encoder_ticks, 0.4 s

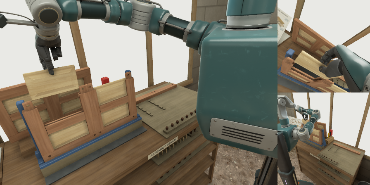R joints 109 8 -90 79 67 -97 92, 616 73 418, 7 -1 -100, 91 -41 7, 3, tips 15 38 125, 24 56 125, 6 56 126, -10 43 56, -22 42 51. Torso joints 759. Base. Camera 69 388 567, 47 -77 -43, -87 -49 -8
3285,2137,1022,2947,2806,940,3089,3,15,38,125,24,56,125,6,56,126,-10,43,56,-22,42,51,759,0,0,2048

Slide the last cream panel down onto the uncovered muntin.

3278,2121,1013,2931,2803,935,3085,0,17,59,116,22,47,122,5,46,121,-10,43,56,-21,41,51,760,0,0,2048
